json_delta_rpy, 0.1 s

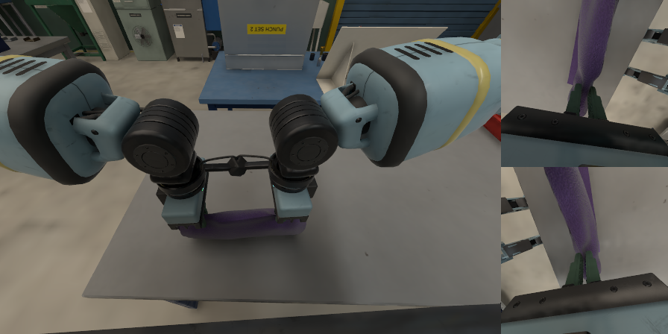R 379 -76 132, 0 -1 -100, 100 1 0, 7. L 378 88 132, 0 0 -100, -100 0 0, 14. Base. Head -3 48. Camera 204 -4 476, 67 -3 -74, -5 -100 0

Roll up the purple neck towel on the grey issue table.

{"right": {"position": {"x": -4.4, "y": 0.0, "z": -4.6}}, "left": {"position": {"x": -3.6, "y": -0.3, "z": -5.1}, "grip": 0.07}}
